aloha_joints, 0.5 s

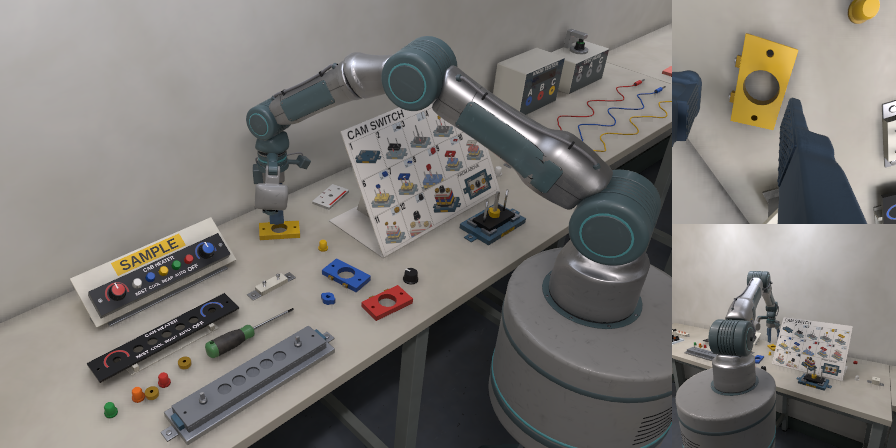R joints -28 60 64 3 58 -38, 642 337 62, -5 2 -100, -90 42 6, 68. Torso joints 169. Base. Camera -496 857 956, 69 -41 -59, -51 -86 0
[-0.489, 1.039, 1.118, 0.049, 1.018, -0.671, 0.75, 0.169, 0.000, 0.000, 0.000]

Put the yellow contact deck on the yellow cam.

[-0.490, 1.066, 1.144, 0.046, 0.963, -0.670, 0.75, 0.169, 0.000, 0.000, 0.000]
